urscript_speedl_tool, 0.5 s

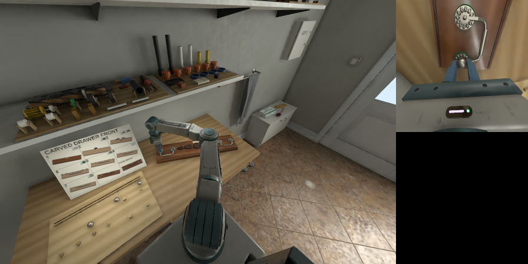R -273 714 623, 0 100 -1, 35 -1 -94, 23. Base. Camera 772, 0 67 75, 100 0 0

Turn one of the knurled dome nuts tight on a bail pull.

speedl(in_tool([0.000, 0.000, 0.000, 0.00, 0.00, -0.12]), a=5)
rq_move(167)
set_base([0.000, 0.000, 0.000])
